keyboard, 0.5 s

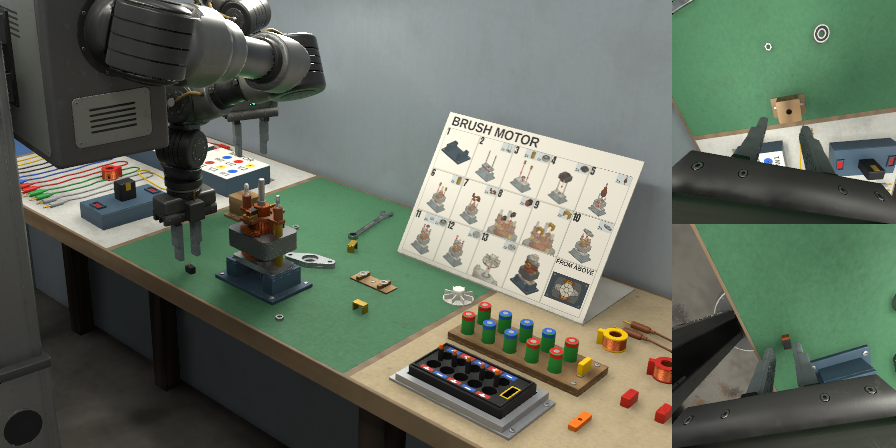R -273 751 1600, 0 100 1, 77 0 64, 25. L -174 645 1891, 1 100 0, -92 1 -40, 45. Base. Camera 1678, 0 40 92, 100 -1 0

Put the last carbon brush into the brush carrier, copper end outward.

R> d2 f25 w4
